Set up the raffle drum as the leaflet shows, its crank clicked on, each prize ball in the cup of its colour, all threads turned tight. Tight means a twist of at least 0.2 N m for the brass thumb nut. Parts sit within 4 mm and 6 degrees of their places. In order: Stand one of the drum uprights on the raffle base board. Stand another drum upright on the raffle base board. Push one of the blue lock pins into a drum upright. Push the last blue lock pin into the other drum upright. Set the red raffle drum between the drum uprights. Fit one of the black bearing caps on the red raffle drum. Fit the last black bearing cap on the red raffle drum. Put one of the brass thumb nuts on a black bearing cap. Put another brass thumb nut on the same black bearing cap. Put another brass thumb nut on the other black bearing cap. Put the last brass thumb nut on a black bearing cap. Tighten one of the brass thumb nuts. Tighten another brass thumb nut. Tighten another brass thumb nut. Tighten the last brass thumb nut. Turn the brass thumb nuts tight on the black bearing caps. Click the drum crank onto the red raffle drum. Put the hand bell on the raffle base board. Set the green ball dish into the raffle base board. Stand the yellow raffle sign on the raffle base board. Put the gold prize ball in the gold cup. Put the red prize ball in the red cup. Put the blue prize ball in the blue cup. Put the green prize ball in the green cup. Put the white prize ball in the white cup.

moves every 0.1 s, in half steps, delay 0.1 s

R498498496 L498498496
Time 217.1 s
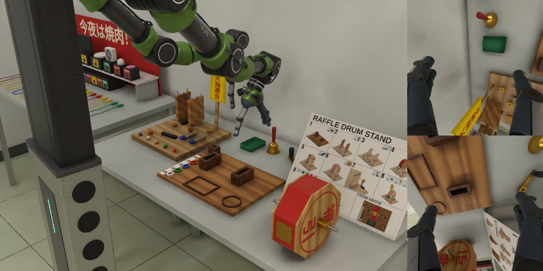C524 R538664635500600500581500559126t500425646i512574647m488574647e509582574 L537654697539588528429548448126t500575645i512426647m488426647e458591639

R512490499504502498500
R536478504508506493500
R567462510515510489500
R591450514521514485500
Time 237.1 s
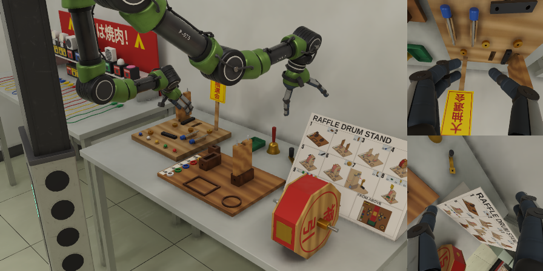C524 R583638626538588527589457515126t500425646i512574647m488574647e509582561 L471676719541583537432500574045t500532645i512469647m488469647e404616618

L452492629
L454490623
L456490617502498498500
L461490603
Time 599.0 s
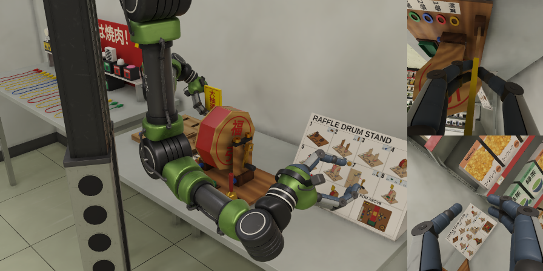C524 R568612456592504538524571434042t500470645i512529647m488529647e472616494 L499668686536580453575505566002t500509645i512490646m488490646e458615615

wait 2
Lt500485494i500515493m500516493
Lt500494497i500507497m500507497
Lt500501500i500499500m500499500
Lt500502500i500498500m500498500
Lt500502500i500497500m500497500
Lt500502500
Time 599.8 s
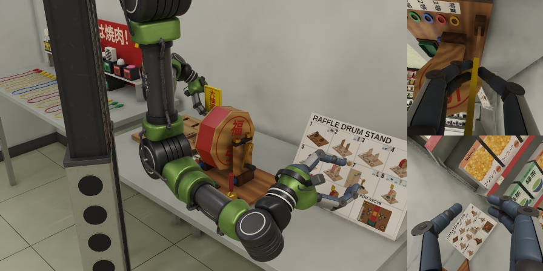C524 R568613456592504538524571434042t500470645i512529647m488529647e472616494 L499668686536580453575505566007t500512645i512488647m488488647e458615615

hold
Li500499500
Lt500502500
Li500499500m500499500
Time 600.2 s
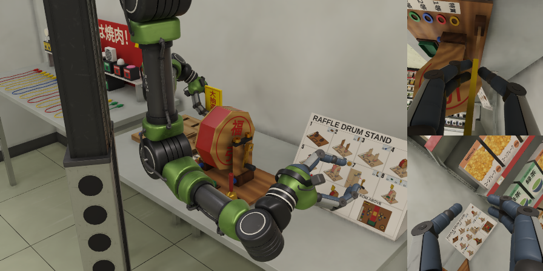C524 R568613456592504538524571434042t500470645i512529647m488529647e472616494 L499668686536580453575505566010t500513645i512487646m488487646e458616615

hold
hold
hold
hold
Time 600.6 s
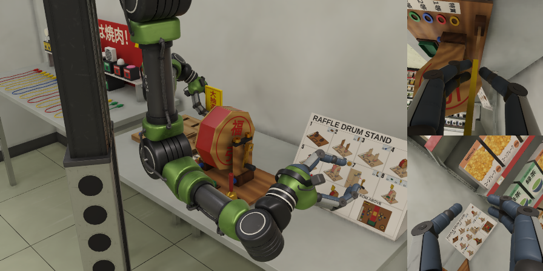C524 R568612456592504538524571434042t500470645i512529647m488529647e472616494 L499668686536580453575505566012t500515645i512486646m488486647e458615615

hold
hold
hold
hold
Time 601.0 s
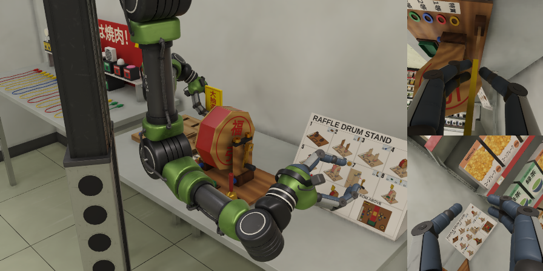C524 R568612456592504538524571434042t500470645i512529647m488529647e472616494 L499668686536580453575505566012t500515645i512486646m488486647e458615615

hold
hold
hold
hold
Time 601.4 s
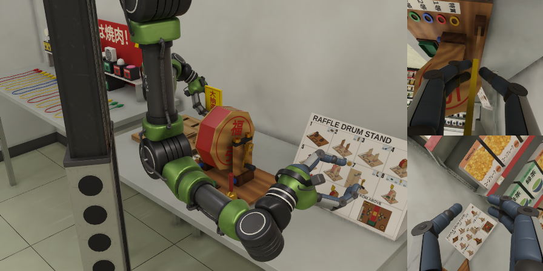C524 R568612456592504538524571434042t500470645i512529647m488529647e472616494 L499668686536580453575505566012t500515645i512486646m488486647e458615615

hold
hold
hold
hold
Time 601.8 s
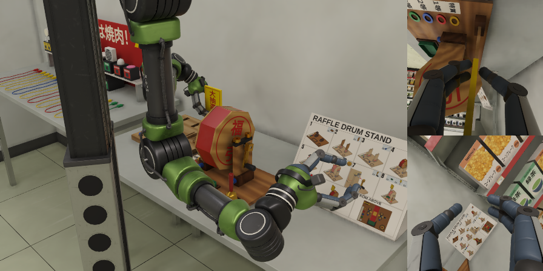C524 R568612456592504538524571434042t500470645i512529647m488529647e472616494 L499668686536580453575505566012t500515645i512486646m488486647e458615615

hold
Lt500509500i500491500m500491500
hold
Lt500508500i500492500m500492500
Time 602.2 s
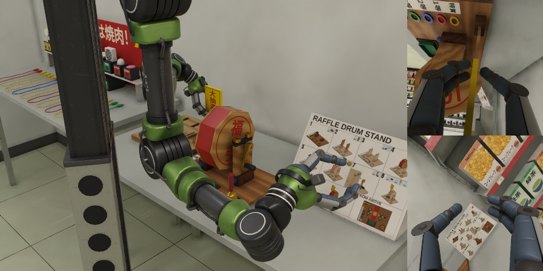C524 R568612456592504538524571434042t500470645i512529647m488529647e472616494 L499668686536580453575505566020t500519645i512482646m488482647e458615615

hold
hold
L496496500
L491480511
L479462521502498502500
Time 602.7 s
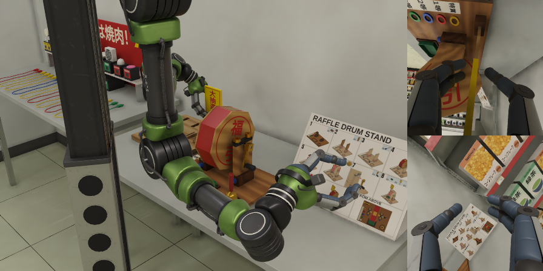C524 R568612456592504538524571434042t500470645i512529647m488529647e472616494 L499668686536580453575505566031t500525645i512477647m488477647e458615615

L462458535504496504500
L444468540509492507500
L424502537515486515500
L410536532521482521500
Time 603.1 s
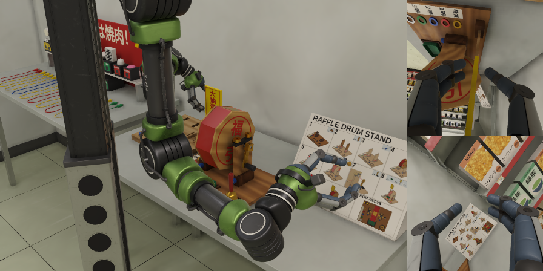C524 R568613456592504538524571434042t500470645i512529647m488529647e472616494 L494663690536582455574505568031t500525645i512477647m488476647e458615617

L402564527526478524500
L399574525526478524500
L397576523526480526500
L397578523526480526500
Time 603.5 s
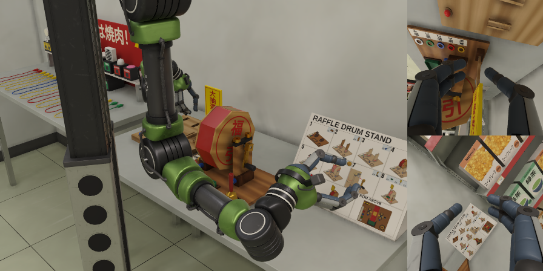C524 R567612456592504538524571434042t500470645i512529647m488529647e472616494 L479671696529591470565504576031t500525645i512477647m488476647e456616613

L395578523524480528500
L397576521524480528500
L401570521522482529500
L407566518520484527500
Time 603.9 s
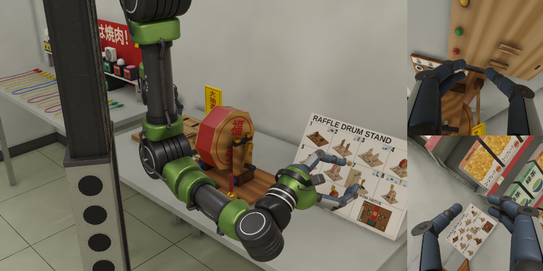C524 R567612456592504538524571434042t500470645i512529647m488529647e472616494 L461684700518597485555502584031t500525645i512477647m488476647e456616610

L419556517518486523500
L431548515515488519500
L447536512511490515500
L460528509509492511500
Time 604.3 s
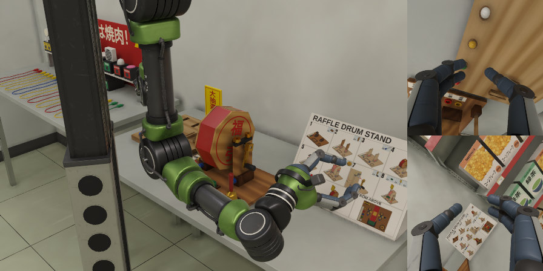C524 R567612456592504538524571434042t500470645i512529647m488529647e472616494 L447694703505600496547501588031t500525645i512477647m488476647e456616609

L476516504
hold
L494502500
L498500500500500502500
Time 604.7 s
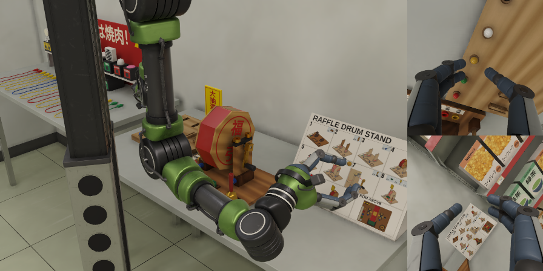C524 R567612456592504538524571434042t500470645i512529647m488529647e472616494 L442698704501600500544500590031t500525645i512477647m488476647e455616609

hold
hold
hold
L500504498t500495500i500505500m500505500
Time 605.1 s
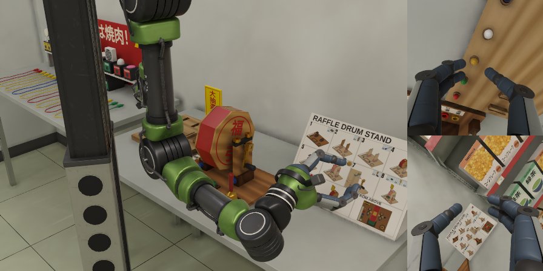C524 R567612456592504538524571434042t500470645i512529647m488529647e472616494 L442698705500600500544500590031t500525645i512477647m488476647e455616609

L500510498
L498516500t500499500i500501500m500501500
L498520500t500494498i500505499m500505499
L498522502t500499500i500501500m500501500
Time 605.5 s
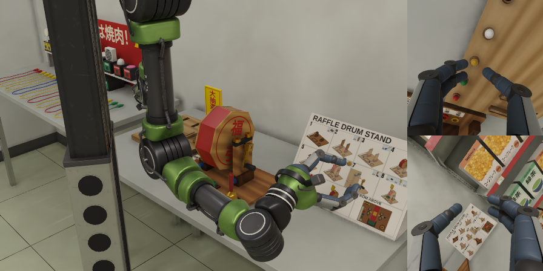C524 R567612456592504538524571434042t500470645i512529647m488529647e472616494 L442699704500600500544500590024t500521645i512480647m488480647e455616610

L498524500t500493498i500505498m500505498
L498522502t500489496i500509497m500509497
L500522500t500502501i500499501m500499501
L500518500
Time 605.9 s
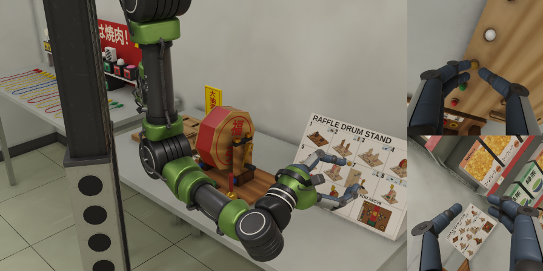C524 R567612456592504538524571434042t500470645i512529647m488529647e472616494 L442703705500600500544500590008t500512642i512487644m488487644e455616611

L500518498i500495502m500495502
L498514500t500503501
L498512500
L498510500
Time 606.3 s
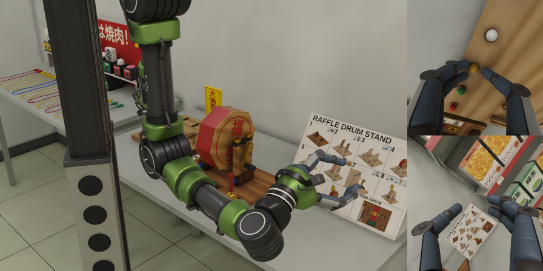C524 R567612456592504538524571434042t500470645i512529647m488529647e472616494 L442706705500600500544500590020t500519645i512482647m488482647e454616613

L500508498
L500506500
hold
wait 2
Lt500495500i500505500m500505500
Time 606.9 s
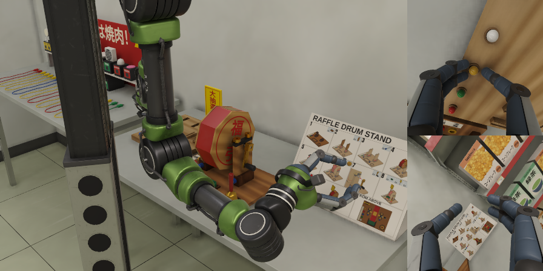C524 R567613456592504538524571434042t500470645i512529647m488529647e472616494 L442708705500600500544500590020t500519645i512482647m488482647e454616613

hold
Li500505500m500505500
Lt500495500i500505500m500505500
Lt500495500i500501500m500505500
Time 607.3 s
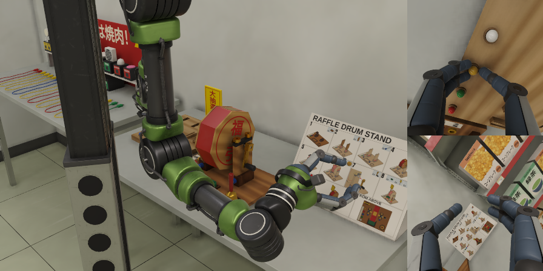C524 R567613456592504538524571434042t500470645i512529647m488529647e472616494 L442707705500600500544500590012t500515645i512486647m488486647e454616613

Lt500495500m500505500
Lt500501500m500506500
Lt500498499i500504499m500503499
Lt500494498i500506498m500505498
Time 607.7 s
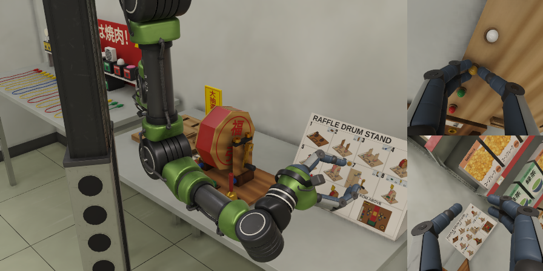C524 R567613456592504538524571434042t500470645i512529647m488529647e472616494 L442707705500600500544500590009t500513646i512486647m488488648e454616613

Lt500493497
Lt500493497i500505498m500506497
hold
Lt500495498i500506498m500507497
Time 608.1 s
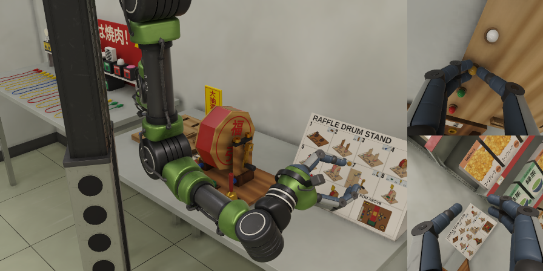C524 R567613456592504538524571434042t500470645i512529647m488529647e472616494 L442707705500600500544500590006t500510645i512488647m488488647e454616613

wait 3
L500500500
L500498500
L500496500
L500494500
L498488500t500497499i500505498m500505498
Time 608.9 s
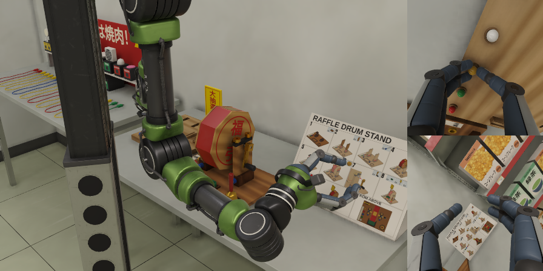C524 R567612456592504538524571434042t500470645i512529647m488529647e472616494 L442707705500600500544500590005t500510645i512488647m488488647e454616613

L498482500
L504470496500504500500
L511460489500508498500i500504499
L530452476498516498500
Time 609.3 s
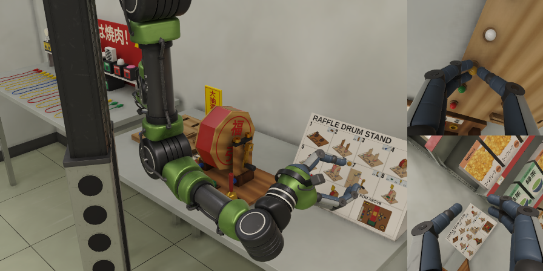C524 R567612456592504538524571434042t500470645i512529647m488529647e472616494 L442704705500600500545500589006t500511645i512488646m488488646e455616612

L555452456496526498500
L578462437496534498500
L591474424496540496500
L599488415498540496500t500495498i500505498m500506498
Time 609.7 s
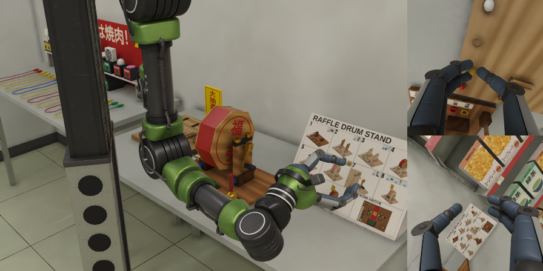C524 R567612456592504538524571434042t500470645i512529647m488529647e472616494 L452697697500600498558501582006t500511645i512488647m488488646e457616604

L601498413498540494500
L600508411500540494500
L598514411500540494500
L597520415500538494500
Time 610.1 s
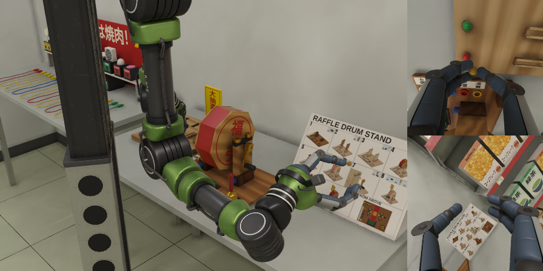C524 R568613456592504538524571434042t500470645i512529647m488529647e472616494 L469696683502600497575500566005t500511645i512488646m488489646e458616592

L593520424498538494500
L586522434498536494500
L577520445498532496500
L558524460500524496500
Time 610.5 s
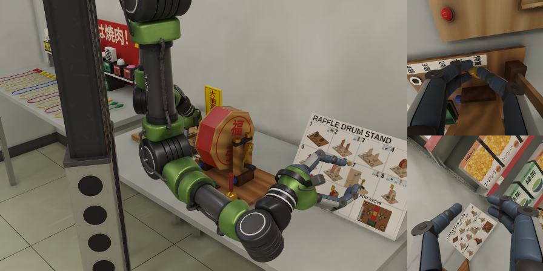C524 R568613456592504538524571434042t500470645i512529647m488529647e472616494 L484700671503600496587499548005t500511645i512488646m488489646e455615585

L537526478500516496500
L517526489
hold
hold
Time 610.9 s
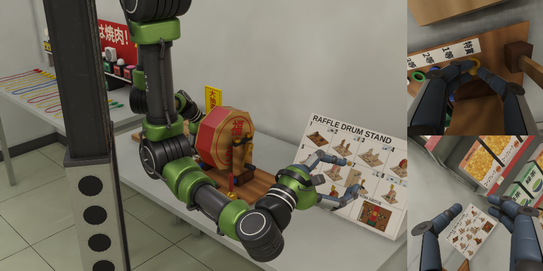C524 R568613456592504538524571434042t500470645i512529647m488529647e472616494 L491704667504600496592498540005t500511645i512488646m488489646e453615585

hold
hold
L498504500
L498510500
L498514500
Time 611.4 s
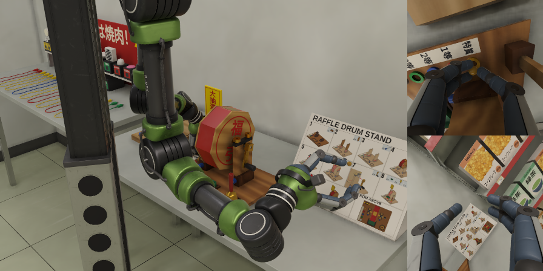C524 R568613456592504538524571434042t500470645i512529647m488529647e472616494 L491705667505600496592497540005t500511645i512488646m488489646e453615586

L498516500
L498514500
L500512500
hold
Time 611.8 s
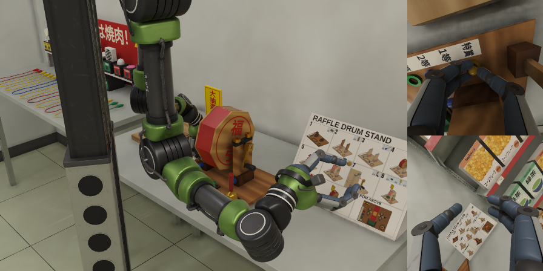C524 R568613456592504538524571434042t500470645i512529647m488529647e472616494 L491707667505600496592497540005t500511645i512488646m488489646e453615587

hold
hold
hold
L500500502
hold
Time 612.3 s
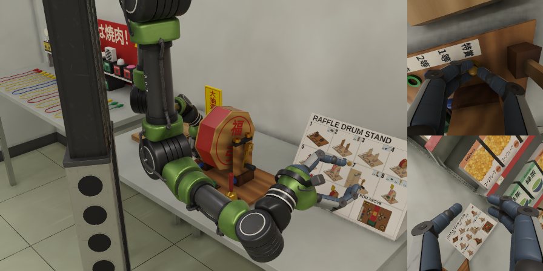C524 R567613456592504538524571434042t500470645i512529647m488529647e472616494 L491708667505600496591497540005t500511645i512488646m488489646e453615587

hold
hold
hold
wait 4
L498502500t500496499i500504499m500504499
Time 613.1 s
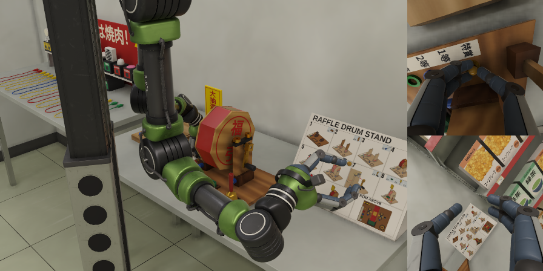C524 R568613456592504538524571434042t500470645i512529647m488529647e472616494 L491707667505600496591497540006t500511645i512488646m488489646e453615587

L498504500t500499500i500501500m500501500
Lt500501500i500499500m500499500
L498500500t500502500i500497500m500498500
L498478500t500503499i500496500m500496499
